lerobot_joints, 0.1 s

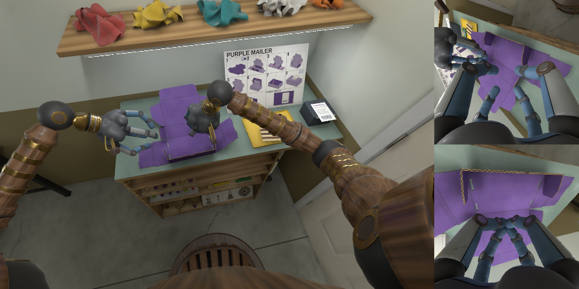R joints 39 47 -82 117 46 -89 8, 625 22 973, 26 34 -91, 49 76 42, 3, tips 0 -13 176, 9 -1 174, 0 10 175, -10 -1 174. L joints 82 52 -90 124 84 -75 11, 569 203 1030, 19 -66 -72, -86 25 -45, 55, tips 0 37 179, 38 0 179, 0 -37 179, -38 0 179. Torso joints 413. Base. Head -7 57. Camera 105 -6 1644, 53 -7 -84, -13 -99 0
{"right_j1.pos": 39.2, "right_j2.pos": 46.9, "right_j3.pos": -81.9, "right_j4.pos": 116.7, "right_j5.pos": 46.4, "right_j6.pos": -88.8, "right_j7.pos": 8.2, "right_grip.pos": 1, "right_thumb_x.pos": 0.0, "right_thumb_y.pos": -12.6, "right_thumb_z.pos": 175.7, "right_index_x.pos": 9.4, "right_index_y.pos": -1.4, "right_index_z.pos": 174.5, "right_middle_x.pos": 0.1, "right_middle_y.pos": 9.9, "right_middle_z.pos": 174.8, "right_ring_x.pos": -9.6, "right_ring_y.pos": -1.3, "right_ring_z.pos": 174.2, "left_j1.pos": 82.5, "left_j2.pos": 52.3, "left_j3.pos": -89.7, "left_j4.pos": 123.6, "left_j5.pos": 83.7, "left_j6.pos": -75.1, "left_j7.pos": 11.2, "left_grip.pos": 28, "left_thumb_x.pos": 0.0, "left_thumb_y.pos": 37.5, "left_thumb_z.pos": 178.8, "left_index_x.pos": 37.5, "left_index_y.pos": 0.3, "left_index_z.pos": 178.7, "left_middle_x.pos": -0.3, "left_middle_y.pos": -37.2, "left_middle_z.pos": 178.5, "left_ring_x.pos": -37.8, "left_ring_y.pos": -0.1, "left_ring_z.pos": 178.7, "t1.pos": 412.8, "forward.pos": 0.0, "left.pos": 0.0, "turn_left.pos": 0.0, "pan.pos": -7.3, "tilt.pos": 57.2}

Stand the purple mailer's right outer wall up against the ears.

{"right_j1.pos": 39.9, "right_j2.pos": 44.3, "right_j3.pos": -86.4, "right_j4.pos": 114.1, "right_j5.pos": 40.8, "right_j6.pos": -84.5, "right_j7.pos": 7.4, "right_grip.pos": 3, "right_thumb_x.pos": 0.0, "right_thumb_y.pos": -16.6, "right_thumb_z.pos": 176.7, "right_index_x.pos": 13.4, "right_index_y.pos": -1.4, "right_index_z.pos": 176.5, "right_middle_x.pos": -0.9, "right_middle_y.pos": 13.8, "right_middle_z.pos": 176.8, "right_ring_x.pos": -13.6, "right_ring_y.pos": -1.3, "right_ring_z.pos": 176.2, "left_j1.pos": 84.0, "left_j2.pos": 49.5, "left_j3.pos": -86.3, "left_j4.pos": 112.4, "left_j5.pos": 94.4, "left_j6.pos": -75.2, "left_j7.pos": 4.0, "left_grip.pos": 28, "left_thumb_x.pos": 0.0, "left_thumb_y.pos": 37.6, "left_thumb_z.pos": 178.8, "left_index_x.pos": 37.8, "left_index_y.pos": 0.5, "left_index_z.pos": 178.4, "left_middle_x.pos": -0.3, "left_middle_y.pos": -37.9, "left_middle_z.pos": 178.3, "left_ring_x.pos": -37.2, "left_ring_y.pos": 0.0, "left_ring_z.pos": 178.4, "t1.pos": 412.1, "forward.pos": 0.0, "left.pos": 0.2, "turn_left.pos": 0.0, "pan.pos": -7.3, "tilt.pos": 57.2}
